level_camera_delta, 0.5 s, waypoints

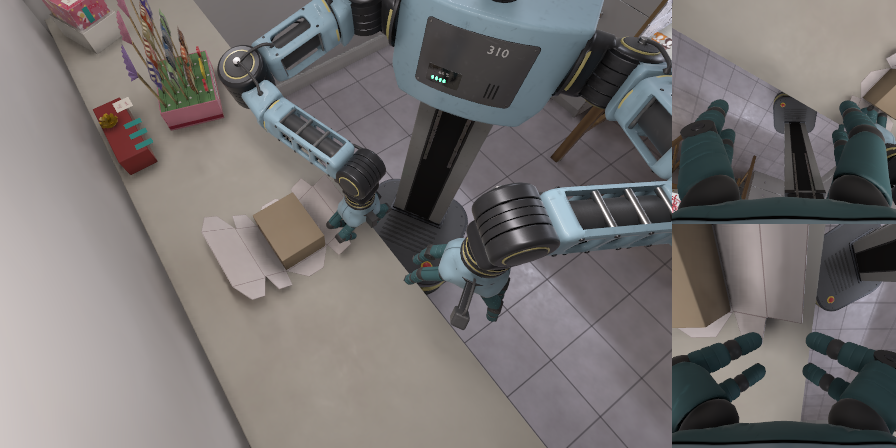R 35 764 361, 1 100 2, 83 -2 56, 38, tips 19 -27 112, 19 27 112, -19 27 112, -19 -27 112. L 173 560 160, 0 100 0, -90 0 44, 112, tips 19 66 131, 19 -66 131, -19 -66 131, -19 66 131. Base. Camera 1680, -2 90 43, 100 2 0

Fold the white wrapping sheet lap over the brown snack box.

R456528546481500526499t500500500i500501500m500500500r500500500 L499500500 B500500500
